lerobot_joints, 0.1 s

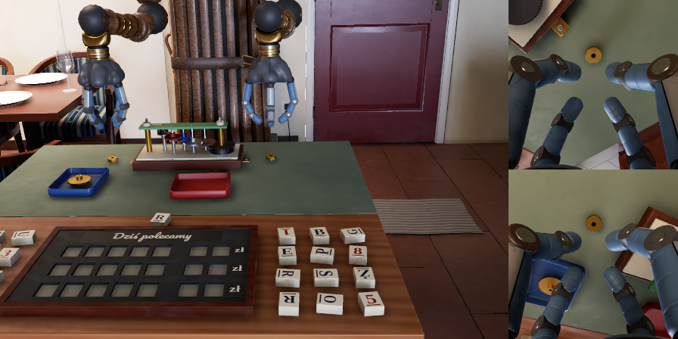R joints 28 -8 -15 110 -2 -101 -75, 469 -313 890, 1 0 -100, 47 89 0, 45, tips 0 -32 179, 33 0 179, 1 32 178, -32 0 179. L joints -13 -4 2 106 0 -101 10, 496 159 889, 0 0 -100, -100 3 0, 45, tips 0 32 179, 32 0 179, 0 -32 179, -32 0 179. Torso joints 601. Base. Camera 2003 87 1337, -93 1 -37, 3 100 -3
{"right_j1.pos": 27.6, "right_j2.pos": -8.3, "right_j3.pos": -15.0, "right_j4.pos": 109.7, "right_j5.pos": -2.1, "right_j6.pos": -101.2, "right_j7.pos": -75.5, "right_grip.pos": 23, "right_thumb_x.pos": 0.0, "right_thumb_y.pos": -32.1, "right_thumb_z.pos": 179.0, "right_index_x.pos": 32.5, "right_index_y.pos": -0.3, "right_index_z.pos": 179.2, "right_middle_x.pos": 0.5, "right_middle_y.pos": 32.2, "right_middle_z.pos": 178.4, "right_ring_x.pos": -32.2, "right_ring_y.pos": -0.1, "right_ring_z.pos": 179.0, "left_j1.pos": -13.2, "left_j2.pos": -4.1, "left_j3.pos": 1.9, "left_j4.pos": 105.8, "left_j5.pos": 0.2, "left_j6.pos": -101.4, "left_j7.pos": 9.8, "left_grip.pos": 23, "left_thumb_x.pos": 0.0, "left_thumb_y.pos": 32.3, "left_thumb_z.pos": 178.9, "left_index_x.pos": 32.0, "left_index_y.pos": -0.2, "left_index_z.pos": 178.6, "left_middle_x.pos": 0.2, "left_middle_y.pos": -32.0, "left_middle_z.pos": 178.7, "left_ring_x.pos": -32.3, "left_ring_y.pos": 0.3, "left_ring_z.pos": 178.7, "t1.pos": 600.8, "forward.pos": 0.0, "left.pos": 0.0, "turn_left.pos": 0.0}

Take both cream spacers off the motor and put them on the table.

{"right_j1.pos": 27.1, "right_j2.pos": -7.9, "right_j3.pos": -14.7, "right_j4.pos": 111.7, "right_j5.pos": -2.0, "right_j6.pos": -103.6, "right_j7.pos": -79.3, "right_grip.pos": 23, "right_thumb_x.pos": 0.0, "right_thumb_y.pos": -32.0, "right_thumb_z.pos": 178.3, "right_index_x.pos": 33.5, "right_index_y.pos": -0.3, "right_index_z.pos": 178.7, "right_middle_x.pos": 0.5, "right_middle_y.pos": 32.3, "right_middle_z.pos": 178.4, "right_ring_x.pos": -32.7, "right_ring_y.pos": -0.1, "right_ring_z.pos": 178.5, "left_j1.pos": -13.4, "left_j2.pos": -3.5, "left_j3.pos": 2.1, "left_j4.pos": 107.5, "left_j5.pos": 0.1, "left_j6.pos": -104.4, "left_j7.pos": 2.8, "left_grip.pos": 23, "left_thumb_x.pos": 0.0, "left_thumb_y.pos": 32.2, "left_thumb_z.pos": 178.9, "left_index_x.pos": 32.2, "left_index_y.pos": -0.2, "left_index_z.pos": 178.5, "left_middle_x.pos": 0.2, "left_middle_y.pos": -32.8, "left_middle_z.pos": 178.8, "left_ring_x.pos": -32.8, "left_ring_y.pos": 0.1, "left_ring_z.pos": 178.9, "t1.pos": 600.7, "forward.pos": 0.1, "left.pos": 0.1, "turn_left.pos": 0.0}
